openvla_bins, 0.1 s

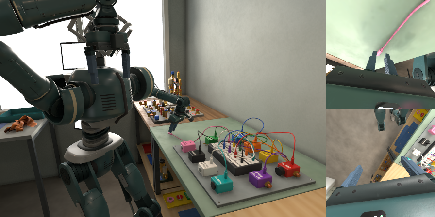R -147 -91 589, 3 96 27, 55 -24 80, 110. L 56 135 1301, -30 83 47, -61 22 -76, 23. Base. Camera 519, -3 -96 -27

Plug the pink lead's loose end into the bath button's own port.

128 128 128 128 128 128 255 127 130 130 138 130 139 53 128 128 128
